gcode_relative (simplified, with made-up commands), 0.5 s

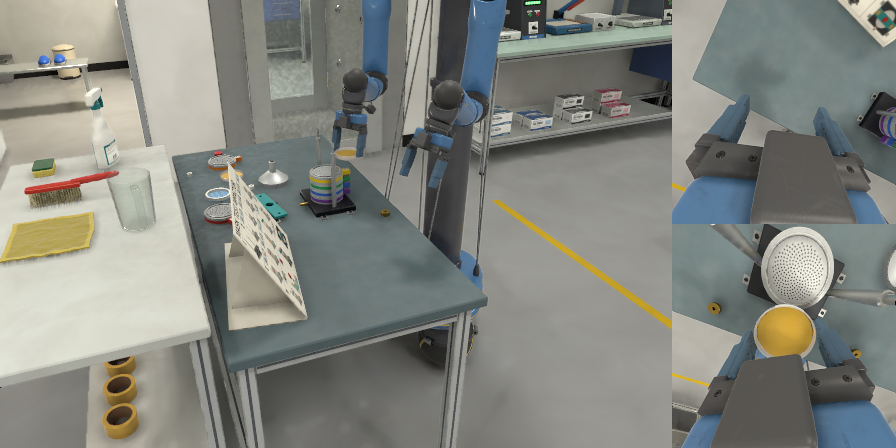R 412 -58 169, 20 1 -98, 10 -100 1, 85. L 547 318 226, 43 -6 -90, -14 -99 0, 93. Base. Camera 1663 1077 822, -63 -61 -48, -68 73 -2

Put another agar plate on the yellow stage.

T1 G91 G1 X69.2 Y-24.8 Z-6.0 A0.1 B-0.1 C1.3 S82.6
